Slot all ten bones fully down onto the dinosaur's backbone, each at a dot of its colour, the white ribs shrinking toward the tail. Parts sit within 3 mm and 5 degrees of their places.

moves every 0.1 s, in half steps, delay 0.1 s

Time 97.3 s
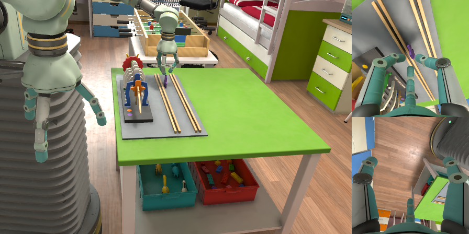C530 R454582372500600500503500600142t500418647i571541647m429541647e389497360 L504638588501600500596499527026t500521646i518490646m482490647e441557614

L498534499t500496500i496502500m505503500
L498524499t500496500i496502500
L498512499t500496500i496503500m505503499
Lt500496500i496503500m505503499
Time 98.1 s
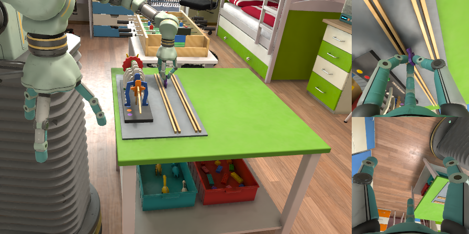C530 R454582371500600500503500600142t500418647i571541647m429541647e389497360 L504645588500600500596500527009t500514647i511494647m491494647e442561613

L495450491500504500500t500482490i479514484m521513484
L491438481500510500500t500471480i469519470m531519470e498464504
L486434466500524500500t500469478i469520469m532520468
L483436454500536500500i468519468m532520467
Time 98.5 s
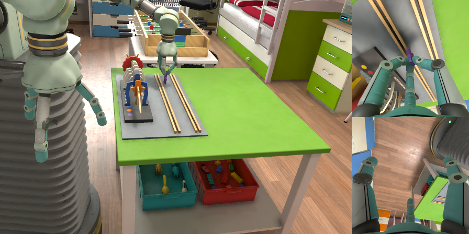C530 R454582372500600500503500600142t500418647i571541647m429541647e389497360 L503638587500600500597500524001t500512646i505496644m495496644e441557614

L479440446502544501500t500471480
L479444441500546500500
L478446439500546500500
L477448436500546500500i469520468
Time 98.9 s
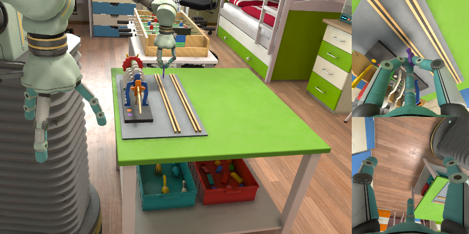C530 R454582371500600500503500600142t500418647i571541647m429541647e389498361 L500627578500600501600500500000t500511645i505495644m495495644e442551614

L477450436500546500500
L476452434499546502500
L476454434499546502500
L476456434500548500500
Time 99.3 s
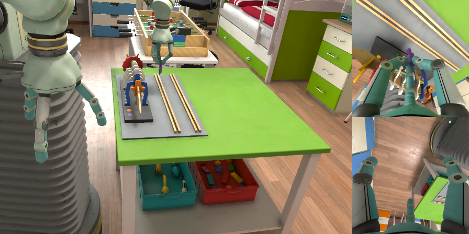C530 R454582371500600500503500600142t500418647i571541647m429541647e389498361 L496619566500600501596500472000t500511645i505495644m495495644e444546612

L476458434500548500500
L475460431500546500500
L475462429499546502500
L475464429500546500500
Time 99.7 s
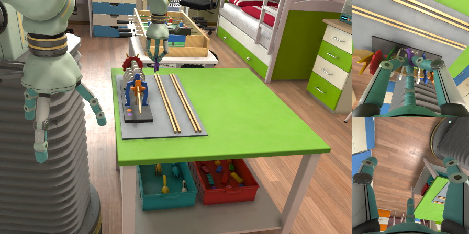C530 R454582371500600500503500600142t500418647i571541647m429541647e389498361 L492611554500600501584500445000t500511645i505495644m495495644e448541607

L474466428500546500500
L474468428498546499500
L472472428497546501500
L473474426499546502500
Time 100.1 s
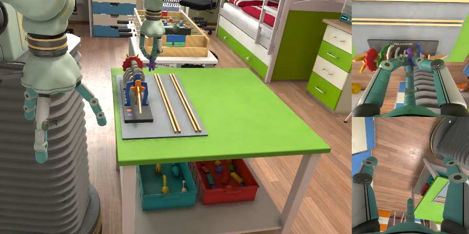C530 R454582371500600500503500600142t500418647i571541647m429541647e389498361 L488605541500600501564500424000t500511645i505495644m495495644e453536601

L473480426499546502500
L473484424500546500500
L473490424498546499500e534484445
L473496426498542499500e534486440
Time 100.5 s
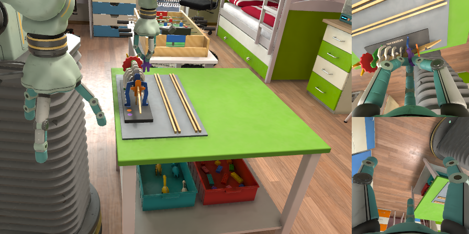C530 R454582371500600500503500600142t500418647i571541647m429541647e389498361 L484602529500600500543501410000t500511645i505495644m495495644e459533592

L476502438500530500500
L482504456500516500500
L488502476
hold
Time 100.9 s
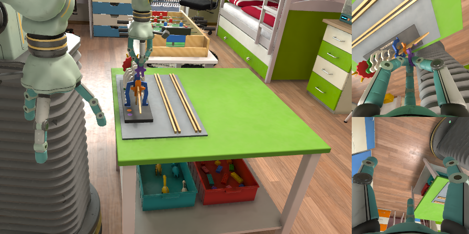C530 R454582371500600500503500600142t500418647i571541647m429541647e389497360 L480602515500600501520501402000t500511645i505495644m495495644e464531583

hold
hold
hold
L500512504
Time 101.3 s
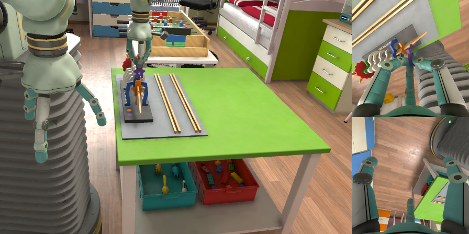C530 R454582371500600500503500600142t500418647i571541647m429541647e389497360 L479602514500600500520500402000t500511645i505495644m495495644e465531582

L500528504499502502500
L500556506498502504500
L500576506
L500580506
